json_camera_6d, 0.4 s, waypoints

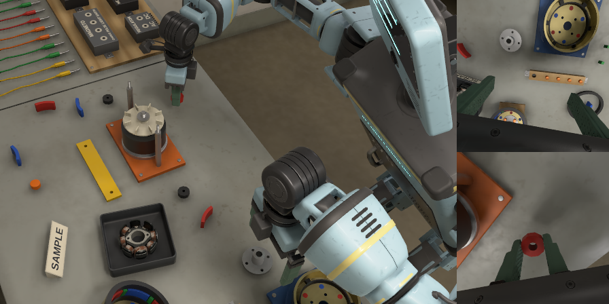R -132 -145 1381, -9 64 76, 9 -76 65, 30. L 74 169 929, -10 64 77, 40 73 -55, 110. Base. Camera 1029, 9 -64 -76
{"right": {"position": [-0.132, -0.145, 1.381], "rotation": [-0.992, -0.128, -0.013, 0.090, -0.758, 0.646], "gripper": 0.030}, "left": {"position": [0.074, 0.169, 0.929], "rotation": [0.909, -0.255, 0.328, 0.405, 0.728, -0.554], "gripper": 0.110}, "base": [0.000, 0.000, 0.000]}

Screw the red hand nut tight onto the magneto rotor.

{"right": {"position": [-0.164, -0.154, 1.255], "rotation": [-0.914, 0.252, -0.317, -0.395, -0.730, 0.558], "gripper": 0.016}, "left": {"position": [0.074, 0.169, 0.929], "rotation": [0.909, -0.255, 0.328, 0.404, 0.728, -0.554], "gripper": 0.110}, "base": [0.000, 0.000, 0.000]}
